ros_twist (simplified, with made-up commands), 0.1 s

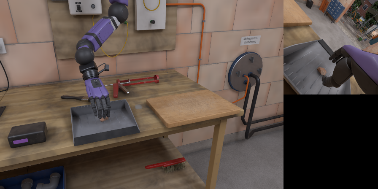R -153 -289 902, -1 0 -100, 23 -97 0, 55, tips 15 12 122, 21 82 123, 4 82 123, -12 81 120, -27 81 106. Base. Camera -251 -1042 1294, 31 87 -40, 94 -34 -1

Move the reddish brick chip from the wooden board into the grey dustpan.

twist: {linear: {x: -0.022, y: -0.048, z: 0.190}, angular: {x: 0.00, y: 0.00, z: 0.00}}
gripper: {position: 0.056}
thumb: {thumb_x: 0.000, thumb_y: 0.000, thumb_z: 0.000}
index: {index_x: 0.000, index_y: 0.000, index_z: 0.000}
middle: {middle_x: 0.000, middle_y: 0.000, middle_z: 0.000}
ring: {ring_x: 0.000, ring_y: 0.000, ring_z: 0.000}
little: {little_x: 0.000, little_y: 0.000, little_z: 0.000}
cmd_vel: {linear: {x: 0.000, y: 0.000}, angular: {z: 0.00}}
